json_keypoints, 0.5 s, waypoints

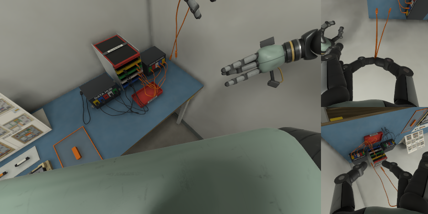R 395 -331 339, 35 67 -66, -60 70 39, 34, tips 0 -26 145, 23 102 129, 0 25 146, -23 103 129. L 527 -158 527, 27 -54 -79, 89 45 0, 0, tips 0 9 130, 23 -78 145, 0 -5 132, -23 -85 142. Base. Camera 117 -16 658, 47 -9 -88, -19 -98 0
{"right": {"points": [353.2, -411.0, 417.9, 411.1, -349.8, 328.3, 378.9, -312.1, 349.4], "thumb": [0.0, -26.5, 145.2], "index": [23.0, 102.5, 129.2], "middle": [0.0, 25.1, 146.4], "ring": [-23.0, 102.7, 129.1]}, "left": {"points": [494.5, -92.4, 621.9, 536.3, -153.1, 526.7, 518.5, -162.1, 526.7], "thumb": [0.0, 8.7, 129.8], "index": [23.0, -77.8, 145.0], "middle": [0.0, -5.4, 132.2], "ring": [-23.0, -85.3, 142.2]}, "base": [0.0, 0.0, 0.000]}

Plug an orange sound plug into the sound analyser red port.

{"right": {"points": [365.0, -397.6, 390.1, 402.5, -330.8, 293.9, 412.5, -298.1, 335.6], "thumb": [0.0, -26.6, 145.1], "index": [23.0, 102.9, 129.5], "middle": [0.0, 25.2, 146.3], "ring": [-23.0, 102.9, 129.4]}, "left": {"points": [494.7, -92.5, 553.5, 536.7, -153.5, 458.6, 518.9, -162.6, 458.6], "thumb": [0.0, 2.7, 126.2], "index": [23.0, -77.8, 144.9], "middle": [0.0, 4.5, 125.5], "ring": [-23.0, -85.7, 141.9]}, "base": [0.2, 0.2, 0.000]}
